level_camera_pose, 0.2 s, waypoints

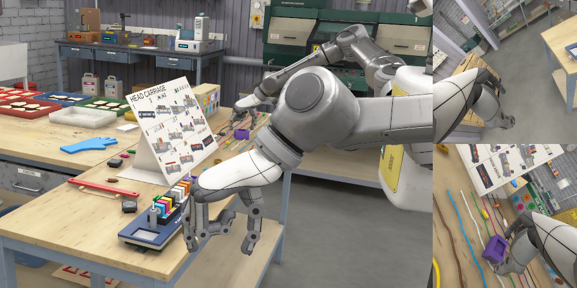R 131 501 1761, -3 97 26, -99 0 -11, 47, tips 11 7 134, 16 93 135, 7 47 80, -11 43 71. L 21 321 539, 0 100 0, 100 0 4, 37, tips 13 -14 134, 16 -88 136, 7 -47 80, -11 -43 71. Base. Camera 551, 2 31 95, 100 -5 0
R533625690497597526401500489047t500500500i500500500m500500500r500500500 L505580385500600500600500504037t500500500i500500500m500500500r500500500 B500500500

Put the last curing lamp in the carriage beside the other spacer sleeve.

R533630690497597526401500489041t501503500i500495500
